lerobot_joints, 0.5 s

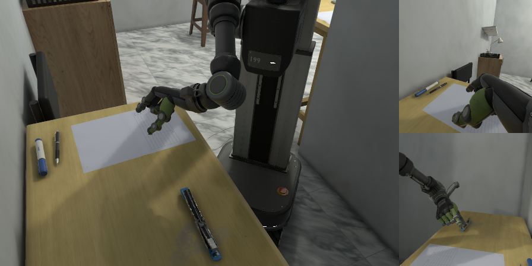R joints 134 -12 17 75 120 92 -3, 547 -181 108, 46 -52 -72, -60 -78 18, 39, tips 16 14 114, 17 88 112, 7 49 71, -12 46 64, -26 44 58. Torso joints 575. Camera 1083 180 564, -72 -30 -62, -39 92 0
{"j1.pos": 134.3, "j2.pos": -11.9, "j3.pos": 16.5, "j4.pos": 74.8, "j5.pos": 120.1, "j6.pos": 92.1, "j7.pos": -3.0, "grip.pos": 46, "thumb_x.pos": 16.2, "thumb_y.pos": 13.9, "thumb_z.pos": 113.6, "index_x.pos": 16.6, "index_y.pos": 87.9, "index_z.pos": 112.1, "middle_x.pos": 6.7, "middle_y.pos": 49.4, "middle_z.pos": 70.6, "ring_x.pos": -12.3, "ring_y.pos": 46.0, "ring_z.pos": 63.6, "little_x.pos": -25.9, "little_y.pos": 43.6, "little_z.pos": 58.4, "t1.pos": 574.8}

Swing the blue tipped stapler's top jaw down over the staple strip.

{"j1.pos": 141.2, "j2.pos": -7.4, "j3.pos": 22.3, "j4.pos": 88.8, "j5.pos": 109.6, "j6.pos": 77.5, "j7.pos": -5.8, "grip.pos": 27, "thumb_x.pos": 16.2, "thumb_y.pos": 19.0, "thumb_z.pos": 113.6, "index_x.pos": 17.4, "index_y.pos": 75.9, "index_z.pos": 113.2, "middle_x.pos": 6.7, "middle_y.pos": 50.4, "middle_z.pos": 70.6, "ring_x.pos": -11.3, "ring_y.pos": 46.1, "ring_z.pos": 63.6, "little_x.pos": -25.9, "little_y.pos": 43.6, "little_z.pos": 57.4, "t1.pos": 575.1}
